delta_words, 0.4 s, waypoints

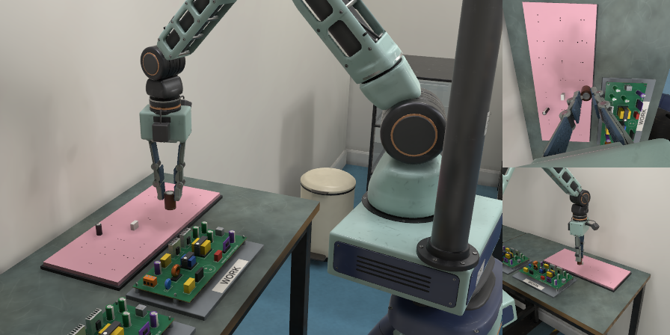R -178 537 1151, -1 100 0, 99 1 -12, 23. Base. Camera 630, 0 39 92, 100 0 0

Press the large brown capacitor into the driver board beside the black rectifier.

R right 24 up 5 near 46 ccw 41 close 23 B500500500
